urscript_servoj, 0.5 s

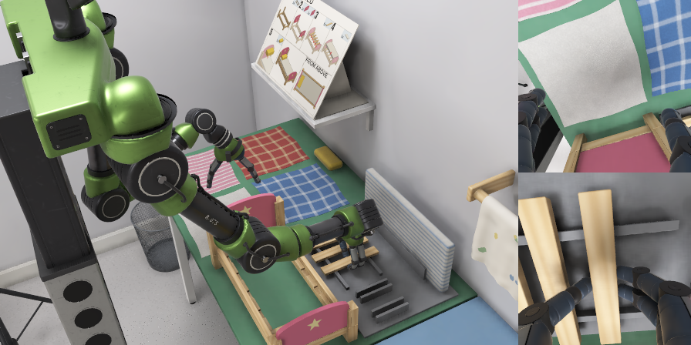R joints -7 25 56 41 -79 89, 602 -86 23, 0 0 -100, 0 -100 0, 23, tips 0 -20 145, 12 20 146, -12 20 146. L joints 16 -17 129 25 -80 142, 394 260 159, 0 0 -100, 90 -43 0, 126, tips 0 75 145, 12 -74 147, -12 -74 147. Torso joints 688. Base. Camera -46 -1121 1292, 28 74 -61, 91 -41 -8
servoj([-0.1200, 0.4329, 0.9824, 0.7123, -1.3744, 1.5605]) # right
rq_move(208) # right
set_thumb([0.000, -0.020, 0.145]) # right
set_index([0.012, 0.020, 0.146]) # right
set_middle([-0.012, 0.020, 0.146]) # right
servoj([0.2724, -0.2975, 2.2462, 0.4403, -1.4026, 2.4771]) # left
rq_move(0) # left
set_thumb([0.000, 0.075, 0.145]) # left
set_index([0.012, -0.074, 0.147]) # left
set_middle([-0.012, -0.074, 0.147]) # left
set_torso([0.688])
set_base([0.000, 0.000, 0.0000])

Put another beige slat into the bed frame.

servoj([-0.1205, 0.4120, 1.0826, 0.7038, -1.4342, 1.6129]) # right
rq_move(237) # right
set_thumb([0.000, -0.010, 0.142]) # right
set_index([0.012, 0.012, 0.144]) # right
set_middle([-0.012, 0.013, 0.144]) # right
